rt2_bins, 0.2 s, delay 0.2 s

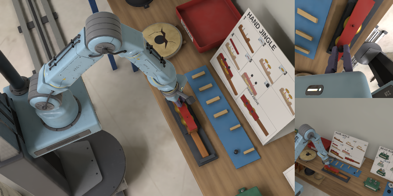R 495 -171 82, 21 -25 -94, -76 -65 0, 14. Camera 253 -792 1454, 9 45 -89, 92 -38 -10

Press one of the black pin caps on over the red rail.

0 128 128 124 128 128 128 255
